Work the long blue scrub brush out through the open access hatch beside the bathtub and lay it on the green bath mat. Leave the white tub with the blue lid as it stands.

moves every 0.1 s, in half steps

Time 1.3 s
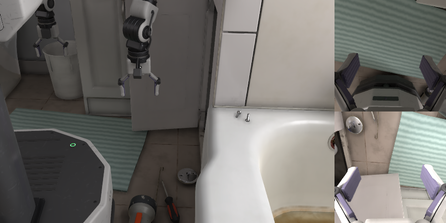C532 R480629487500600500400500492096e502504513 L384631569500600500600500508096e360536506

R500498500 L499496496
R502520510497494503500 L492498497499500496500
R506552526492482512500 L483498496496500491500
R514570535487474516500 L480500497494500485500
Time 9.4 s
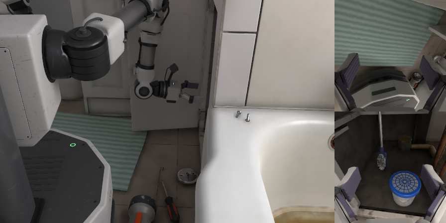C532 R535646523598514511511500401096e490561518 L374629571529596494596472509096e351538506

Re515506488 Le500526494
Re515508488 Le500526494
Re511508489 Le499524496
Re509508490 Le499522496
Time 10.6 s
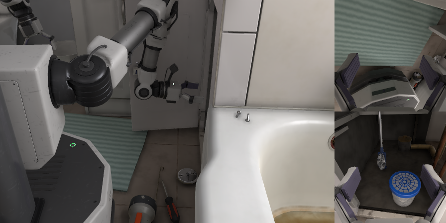C532 R535647522599514510511500401096e497562511 L374629571529596494596472509096e351546502

hold
hold
hold
hold
hold
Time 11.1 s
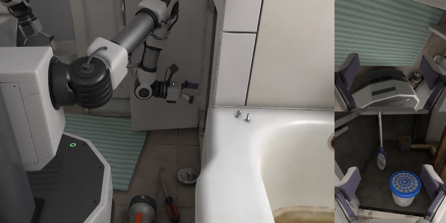C532 R535647522599514510510500401096e497562510 L374629571529596494595472509096e351546502

R530512512501502497474
R563526523500504496500
R581534526500504496500
R582530528500502496500
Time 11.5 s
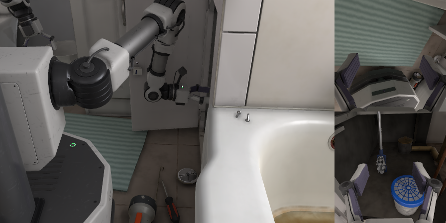C532 R546651526599511508508500400070e504568509 L374629571529596494596472509096e351546502

R584530527500500496500
R586528526500500496500
R585526525500500496500
R587526524
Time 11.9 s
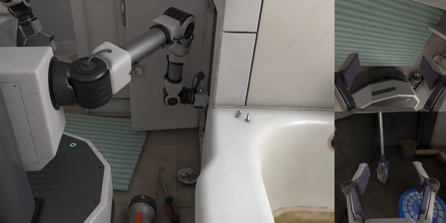C532 R564658532600507506506500400070e510578506 L374629571529596494595472509096e351546502

R589524523499498498500
R588524521499496498500
R589522519
R590522516498496501500
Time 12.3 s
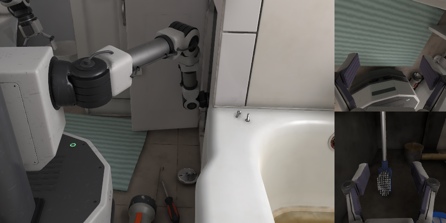C532 R581663537600506507507499400070e514588504 L374629571529596494595472509096e351546502

R588522517
R588524517
R585524518500500504500
R572520519
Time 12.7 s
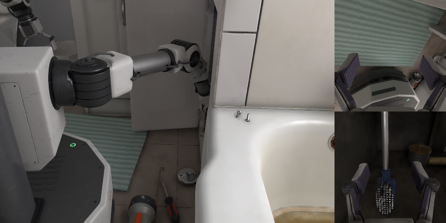C532 R603669541600507507507498400070e515603502 L374629571529596494596472509096e351546502

R542510514501498504500
R513502506
hold
R499498498
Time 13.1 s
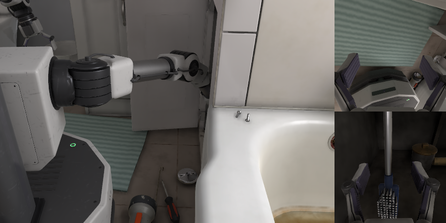C532 R608671543599508508508499400070e515609501 L374629571529596494595472509096e351546502

R502498499
R520498503502500506500
R541496505502498510500
R545494506503498512500
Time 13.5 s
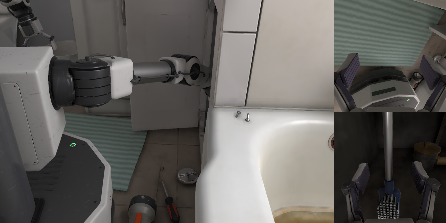C532 R614671543599513508508500400070e516611499 L374629571529596494595472509096e351546502

R541496505504498509477
R534496504503500507500
R525496503502498506500
R512494504501498504500
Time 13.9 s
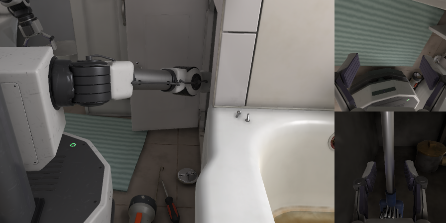C532 R620671545598518509509503400047e517620495 L374629571529596494595472509096e351546502

hold
hold
R497496499500500500460
R497496497500500500460
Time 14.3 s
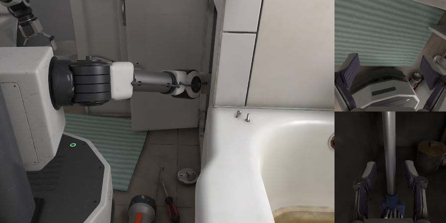C532 R621671545598519509509503400043e517622494 L374629571529596494595472509096e351546502

R497496497502500499460
R497494497502500499466
R497496499
hold
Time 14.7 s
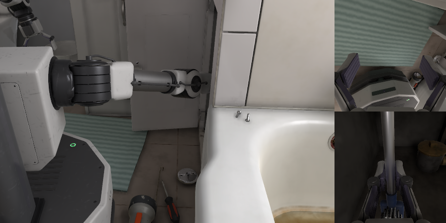C532 R621671545598518509509503400013e517622494 L374629571529596494595472509096e351546502

R497496497
R493490492500502496500
R487484490503504490500
R480478487506506487500
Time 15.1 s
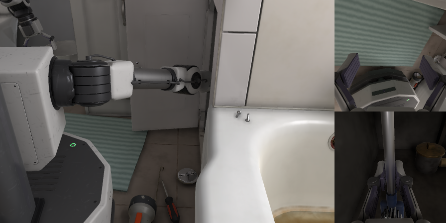C532 R619669544599514508507504400013e517619495 L374629571529596494596472509096e351546502

R474476484508506486500
R466472483507506484500
R459470484509506484500
R470478490506504489500
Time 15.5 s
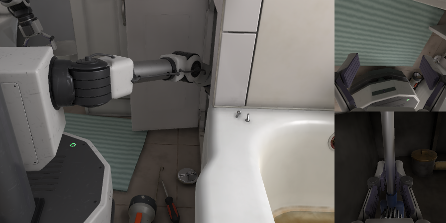C532 R612665541600503505505509401013e517609499 L374629571529596494596472509096e351546502

hold
hold
hold
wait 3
R497494499
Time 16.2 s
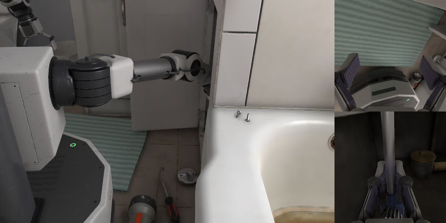C532 R612664541600502504504509401013e516608500 L374629571529596494596472509096e351546502

hold
hold
hold
R464480491506500493500
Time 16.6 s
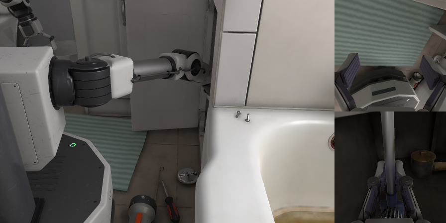C532 R612664541600502504504509401013e516608500 L374629571529596494596472509096e351546502

R430462485512500487500
R411448486516502487500
R409450488516504492500
R406448490514504499500
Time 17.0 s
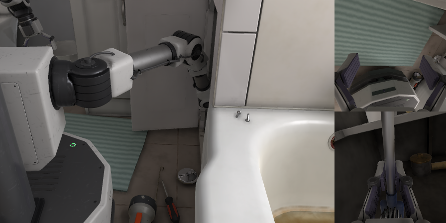C532 R594656538600494504505519402013e516592502 L374629571529596493596472509096e351546502

R406450490513504501500
R407456487510504505500
R404462484508504510500
R401466479506506515500
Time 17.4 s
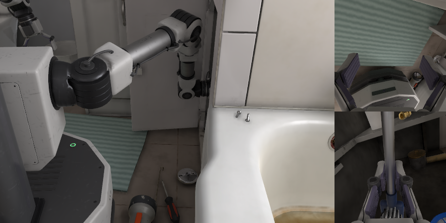C532 R574647536600499502502527404013e514576503 L374629571529596493596472509096e351547502

R402474474504506516500
R402484474501506519500
R401492472498506522500
R398498471497506525500
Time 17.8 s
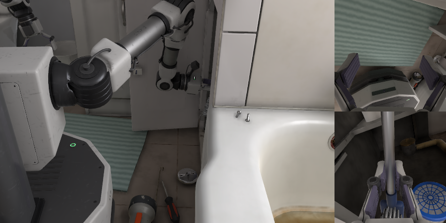C532 R552644530599514499495527404013e508563504 L374629571529596493596472509096e351547502

R398504471496506527500
R397512474494508528500
R398518476494508528500
R399524478496508529500
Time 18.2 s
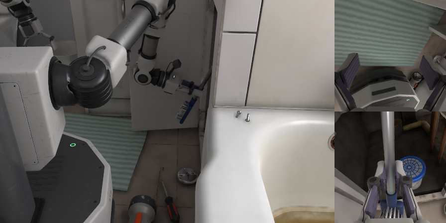C532 R531647525594533494487522403013e492553510 L374629571529596493596472509096e351546502

R401528477497508531500
R401534479497510531500
R400538481497512531500
R399542484499514530500
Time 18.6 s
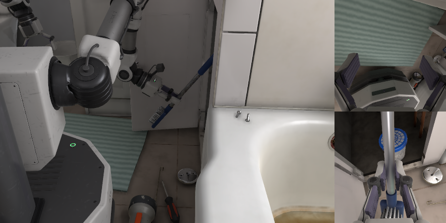C532 R510654521585551488477516404013e471549514 L374629571529596494596472509096e351546502

R401544488501514530500
R402548491502514532500
R403550495504516533500
R404550501506516532500
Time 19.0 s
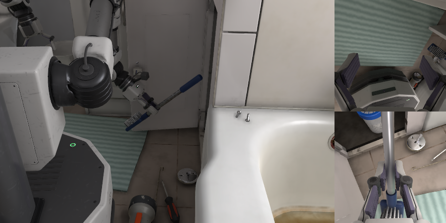C532 R489664519571568481464511407013e453550516 L374629571529596494596472509096e351546502

R404552508506516532500
R406554511508518531500
R409556514510520531500
R409556519512520532500
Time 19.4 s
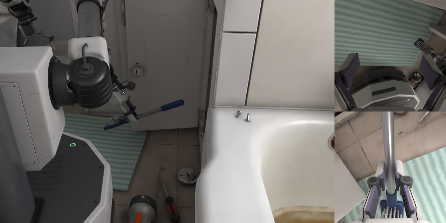C532 R471674520555580477453508412013e440554517 L374629571529596494596472509096e351546502

R409558521512520532500
R411558524514522529500
R411558526514522529500
R412558528514522529500
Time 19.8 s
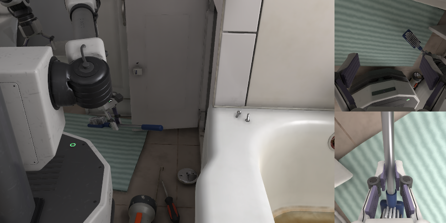C532 R450688525532592478437504422013e432562518 L374629571529596494596472509096e351546502

R413558530515522528500
R413560530517522526500
R414560532517522526500
R421556529518520523500
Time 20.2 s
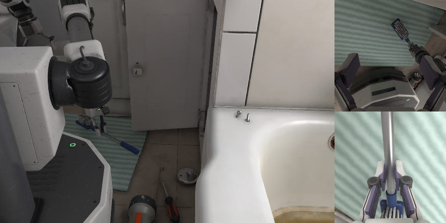C532 R432701532512598485425499434013e427572519 L374629571529596494596472509096e351546502

R431550527516518519500
R441542525513516516500
R450536522511514513500
R469528514507508508500
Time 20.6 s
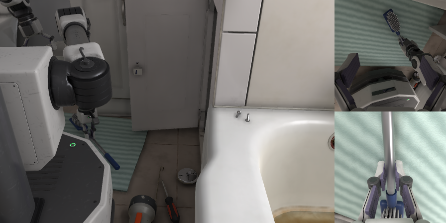C532 R419711537500600493418496443013e423581519 L374629571529596494595472509096e351546502

R489520504
R498512501
R500508500503500501500
hold
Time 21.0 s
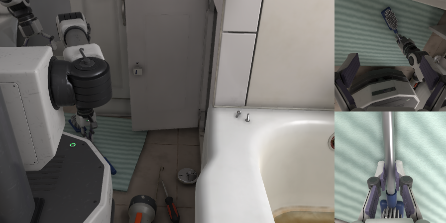C532 R418715537498600494418496443013e423584519 L374629571529596494595472509096e351546502

hold
R500498500
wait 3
R500500500
R501500502
hold
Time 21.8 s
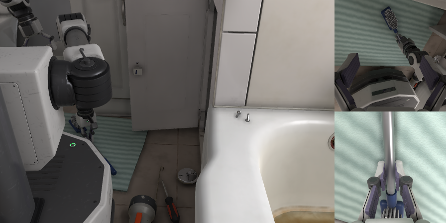C532 R418715537498600495418496443013e423585519 L374629571529596494595472509096e351546502

hold
hold
R500500500
R500504500
R500506500
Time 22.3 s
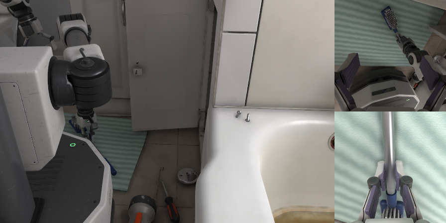C532 R418715538498600495418496444013e423585519 L374629571529596494595472509096e351546502

R500498500
hold
hold
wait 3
R500498500500500500521
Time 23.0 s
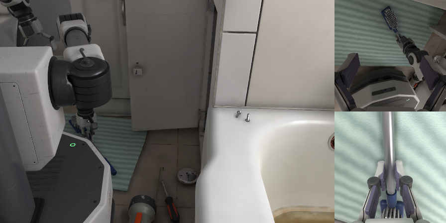C532 R418715538498600495418496444013e423585519 L374629571529596494595472509096e351546502

R500496500500500500530
R500492500
R500484500500500500540
R500462500500500500534
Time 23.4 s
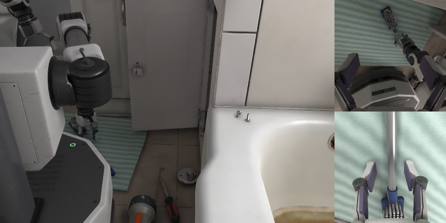C532 R418714538498600495418496443056e423584519 L374629571529596494595472509096e351546502

R501442502500500500540
R501422502
R501412502
R500414500
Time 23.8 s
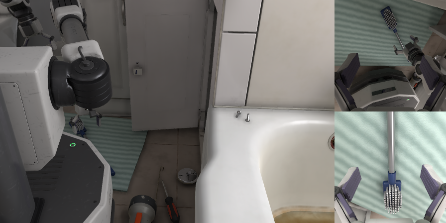C532 R418699538498600495418496444095e421569516 L374629571529596494595472509096e351546502

R501430497
R502460499
R500486500
R499498498
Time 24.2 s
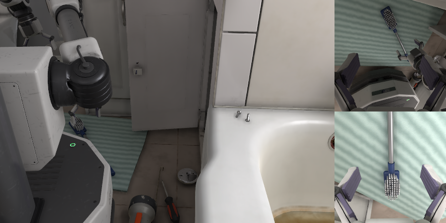C532 R418689538498600495418496443095e420561513 L374629571529596494595472509096e351546502

hold
hold
hold
hold
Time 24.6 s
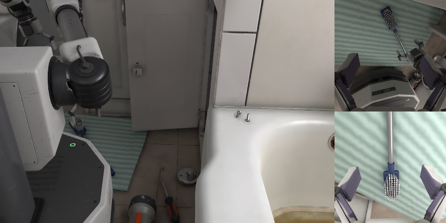C532 R418689538498600495418496443095e420561513 L374629571529596494595472509096e351546502

hold
hold
hold
hold
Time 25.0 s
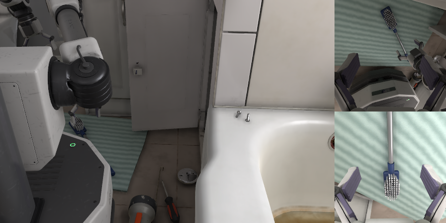C532 R418689538498600495418496443095e420561513 L374629571529596494595472509096e351546502

done
